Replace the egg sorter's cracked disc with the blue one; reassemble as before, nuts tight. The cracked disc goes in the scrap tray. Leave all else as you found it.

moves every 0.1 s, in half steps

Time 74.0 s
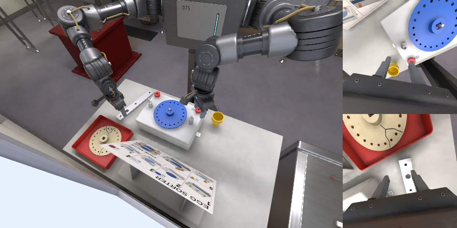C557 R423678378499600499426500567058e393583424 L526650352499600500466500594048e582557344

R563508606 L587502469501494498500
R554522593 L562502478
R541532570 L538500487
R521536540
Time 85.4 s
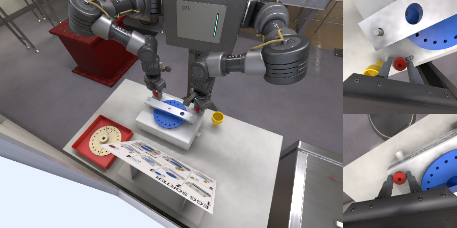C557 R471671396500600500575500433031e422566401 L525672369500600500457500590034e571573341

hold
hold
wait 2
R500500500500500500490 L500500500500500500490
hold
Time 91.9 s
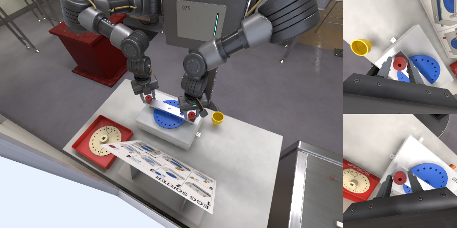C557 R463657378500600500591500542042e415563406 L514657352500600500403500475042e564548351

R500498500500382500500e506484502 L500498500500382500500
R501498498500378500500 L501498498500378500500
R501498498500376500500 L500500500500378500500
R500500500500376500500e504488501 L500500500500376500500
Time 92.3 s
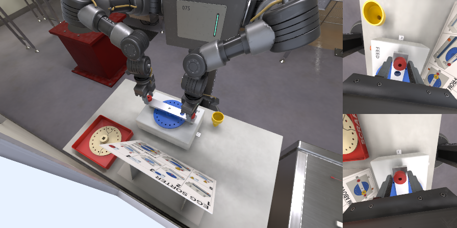C557 R463657378500600500524500597042e416561407 L514657352500600500458500409042e566553349

R499500502500376500500 L500500500500376500500
R500500500500378500500 L500500500500376500500e507516492
R502500501500378500500 L500500500500378500500
R502500501500378500500e508484501 L500500500500378500500
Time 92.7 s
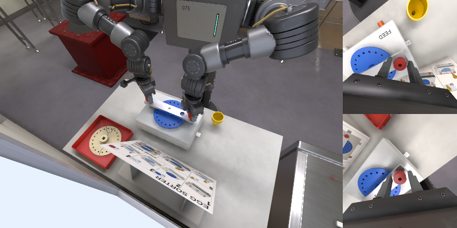C557 R463657378500600500440500580042e417559407 L514657352500600500545500411042e568557346

R500500500500376500500 L500500500500378500500
R500500500500378500500 L499500502500378500500
R500500500500376500500e506486502 L500500500500376500500e504518493
R499500502500378500500 L502502501500378500500
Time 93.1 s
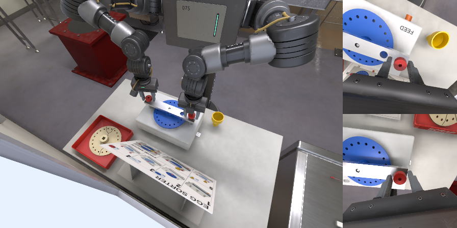C557 R463657378500600500400500503042e419556407 L514657352500600500598500479042e570561344

R499500502500378500500 L502500501500378500500
R500498500500378500500e506486502 L499500502500378500500
R501500498500378500500 L500500500500378500500e498504499
R500500500500378500500 L500500500500378500500e497492503
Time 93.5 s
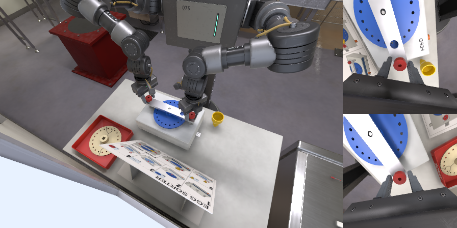C557 R463657378500600500435500424042e421553407 L514657352500600500578500562042e570564343

R499500502500378500500 L500500500500378500500
R500498500500376500500e510484501 L499500502500376500500e501506498
R500500500500376500500 L500500500502376501500e497492503
R500500500500376500500 L500500500502378501500
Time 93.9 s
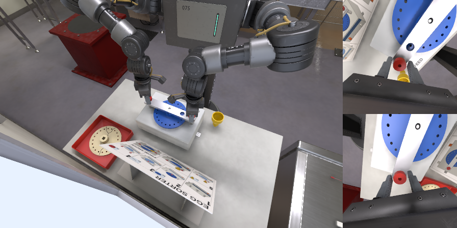C557 R463657378500600500519500402042e422550407 L514657352500600500500500600042e570564343

R500500500500378500500 L500498500500378500500
R500500500500386500483e510486501 L500500500500384500482
R500500500500426500500 L500500500500426500500
R500500500502468501500 L502500501500468500500
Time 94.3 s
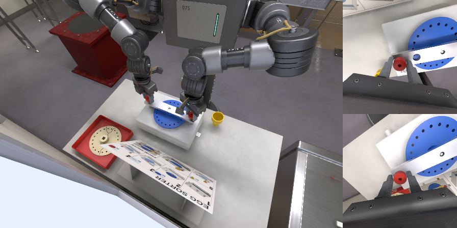C557 R463657378500600500575500434032e424548407 L514657352500600500438500579031e571567342

hold
R500498500500500500500
hold
hold
R500498500500500500490 L499500502500502500490
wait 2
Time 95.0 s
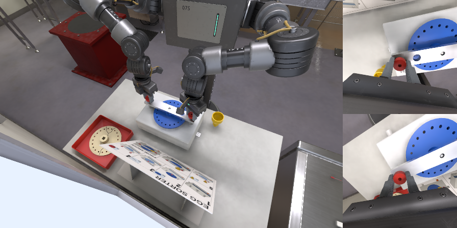C557 R463657378500600500576500435031e424548407 L514657352500600500437500578030e571567342

R500498500500550500500 L499500502500550500500e499486504
R500498500500600500500 L499500502500600500500
R500500500500622500500 L499500502500622500500
R500500500500624500500 L499500502500622500500e496478507
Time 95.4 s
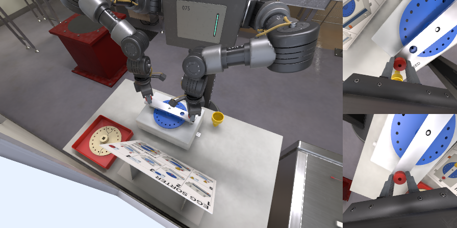C557 R463657378500600500519500402031e423550407 L514657352500600500499500600030e570564343

R500500500500624500500 L499500502500624500500
R500500500500624500500e494508500 L500500500500624500500
R500500500500624500500 L500500500500624500500
R500500500500624500500 L500500500500624500500
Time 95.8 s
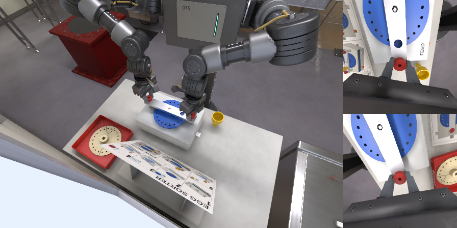C557 R463657378500600500435500424031e421553407 L514657352500600500578500563030e569560345

R500498500500622500500 L500500500500622500500e490476512
R500498500500624500500 L500500500498624499500
R500498500500624500500e494508500 L500500500498624499500
R500498500500624500500 L500500500500624500500
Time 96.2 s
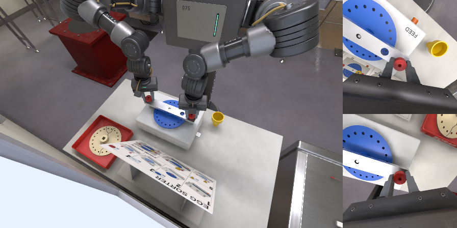C557 R463657378500600500400500504031e419556407 L515657352500600500598500478030e568556347

R500498500500622500500 L500500500500624500500
R500498500500622500500e494508500 L500500500500622500500e488478513
R500498500500622500500 L498500499500622500500
R500498500500624500500 L498500499500622500500
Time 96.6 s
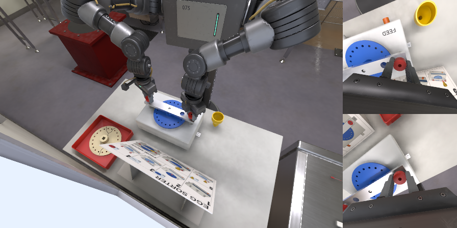C557 R463657378500600500440500580031e417558406 L515657352500600500544500410030e565551349

R500498500500622500500e494510500 L497500501499622502500
R500498500500624500500 L497500501499624502500e499496504
R500498500500622500500 L497500501500622500500
R500498500500624500500e496510501 L497500501500624500500e504506495
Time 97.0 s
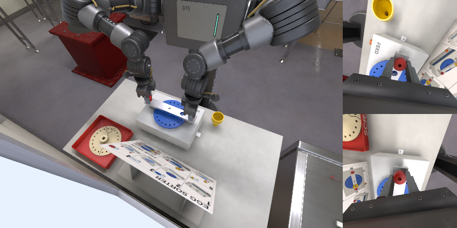C557 R463657378500600500525500597031e416561406 L515657352500600500458500409030e564549351

R500498500500624500500 L497500501500624500500
R500498500500624500500 L497500501500624500500e501504496
R500498500498622499500 L499500502500624500500
R500498500500614500511e496506501 L499500502500616500512
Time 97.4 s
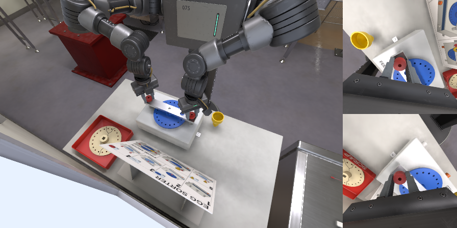C557 R463657378500600500591500541031e415563406 L515657352500600500403500477030e564550350

R500498500500574500500 L499500502500574500500
R499498502500528500500 L499500502500528500500
R499500502500506500500
R500502500500492500500 L501500498500490500500
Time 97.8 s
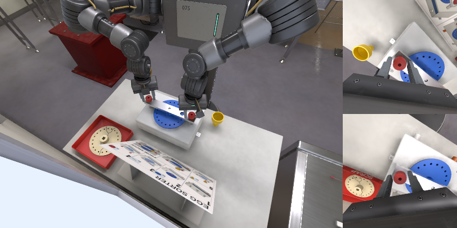C557 R463657378500600500598500520042e415564406 L514657352500600500400500499042e563549351

R500500500500450500500 L501500498500448500500
R500500500500404500500 L500500500500404500500
R500500500500382500500e506486500 L502500501500384500500
R502500501500378500500 L500500500500380500500
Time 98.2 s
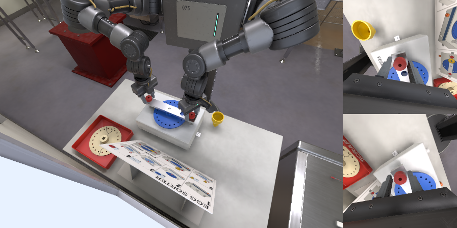C557 R463657378500600500564500577042e415563406 L514657352500600500423500437042e565552349

R502498501500376500500 L500500500500376500500
R499500502500376500500e506486502 L500500500500376500500
R500500500500378500500 L500498500500378500500
R500500500500378500500 L499500502500378500500
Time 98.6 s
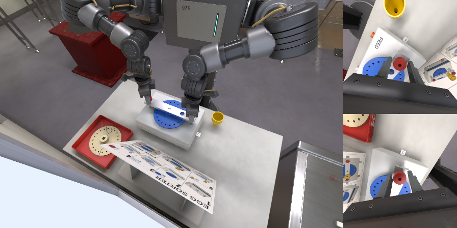C557 R463657378500600501480499598042e417560406 L514657352500600500501500400042e568557347

R500498500500378500500e506486500 L499500502500378500500e507518492
R500500500498376499500 L500500500500376500500
R500500500498378499500 L500500500498378499500
R500500500500380500500e508486501 L500500500500378500500
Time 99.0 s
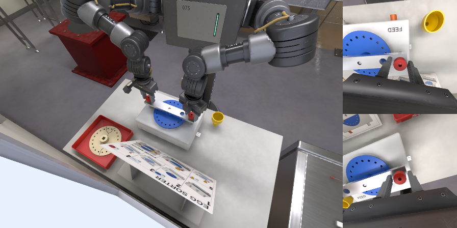C557 R463657378500600500411500546042e417558407 L514657352500600500579500438042e569561345

R500498500499376502500 L500500500500376500500
R500498500499376502500 L502500501500376500500e504514495
R502500501500378500500 L502500501500380500500
R500500500500378500500e508486501 L499500502500378500500e497502501
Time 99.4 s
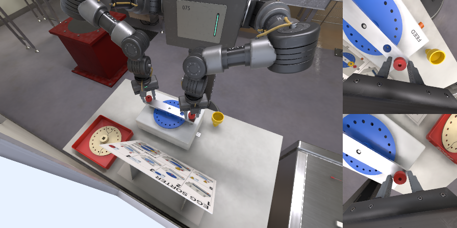C557 R463657378500600500409500459042e419555407 L514657352499600500597501523042e571565343

R499500502500378500500 L499500502501378498500e495496503
R499498502500378500500 L500500500501378498500
R500500500500378500500 L500498500500378500500e500500500
R501500498500378500500 L500500500500376500500e499492502
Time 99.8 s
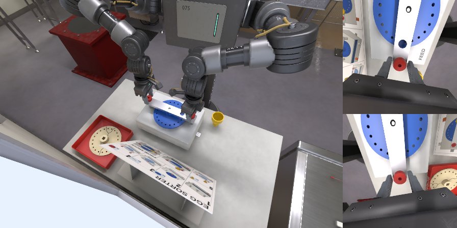C557 R463657378500600500474500403042e421552407 L514657352500600500543500590042e570565343

R500500500502378501500 L500500500500378500500
R499500502502376501500e513484500 L500500500500378500500e500500500
R500500500500378500500 L500500500500378500500e499494502
R500498500500386500483 L500500500500386500482
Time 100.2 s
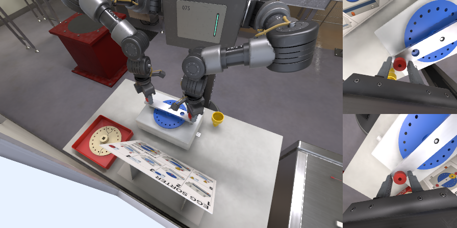C557 R463657378500600500559500419042e423549407 L514657352500600500457500590042e570564343

R500498500500426500500 L499500502500426500500
R500500500500470500500 L500500500500470500500
L500500500500492500500
hold
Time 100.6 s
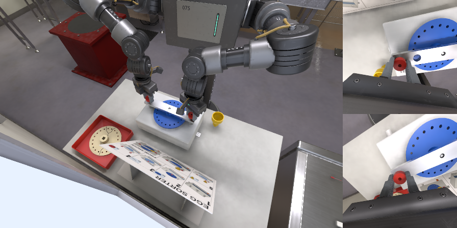C557 R463657378500600500576500435031e424548407 L514657352500600500437500577030e570566343

hold
R500500500500500500490
L499500502500500500490
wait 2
R500500500500550500500 L499500502500550500500e499488504
R500502500500600500500 L499500502500600500500
R500502500500622500500e490512499 L499500502500624500500
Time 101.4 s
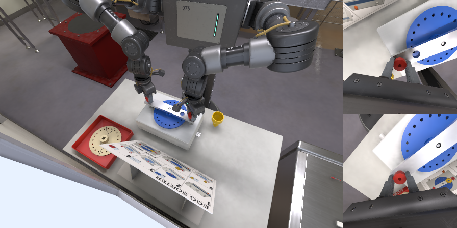C557 R463657378500600500549500413031e423549407 L514657352500600500467500594030e570564344

R500502500500622500500 L499500502500622500500
R500502500500624500500 L499500502500624500500e495474509
R500502500498626499500 L499500502500624500500
R500502500498624499500e491508501 L499500502500624500500
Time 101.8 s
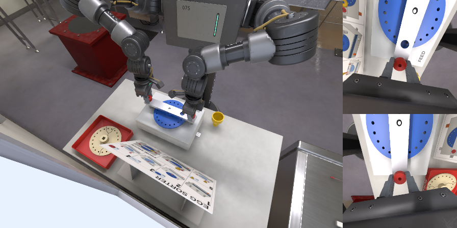C557 R463657378500600500464500407031e421552407 L514658352500600500553500585030e569559345

R500502500500624500500 L499500502500624500500
R500500500500624500500 L499500502500624500500e490478512
R500500500498624499500 L499500502500624500500
R500500500498622499500 L499500502500622500500
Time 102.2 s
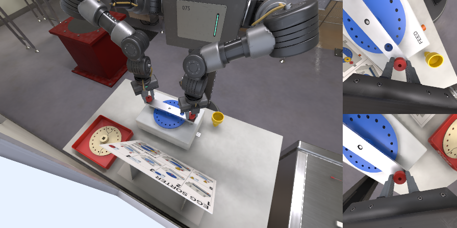C557 R463657378500600500405500470031e419555407 L514658352500600500599500512030e567555347

R500500500500624500500e494512500 L499500502500624500500e490478512
R500500500500624500500 L499500502500624500500
R500500500500624500500 L499500502500624500500
R500500500500624500500e496508499 L499500502500624500500
